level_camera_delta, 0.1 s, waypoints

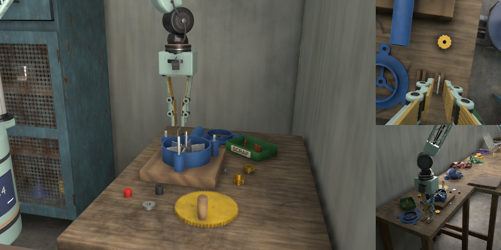R -30 340 1160, 1 100 -1, -97 1 23, 22. Base. Camera 407, 0 30 95, 100 -1 0

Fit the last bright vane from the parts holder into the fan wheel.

R501502500501500501500 B500500500
